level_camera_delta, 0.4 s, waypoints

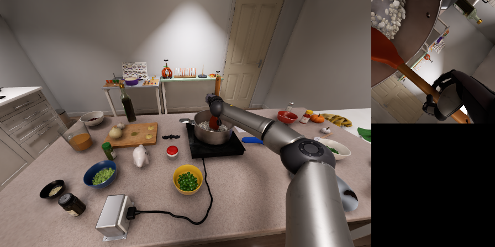R 173 286 635, 65 18 74, -75 1 66, 7, tips 13 25 90, 15 52 91, 5 38 53, -8 37 47. Base. Head -6 35. Camera 1466, 0 58 81, 100 0 0

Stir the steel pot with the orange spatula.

R470499469500500500493t503523486i505477482m500500500r500500500 B500500500
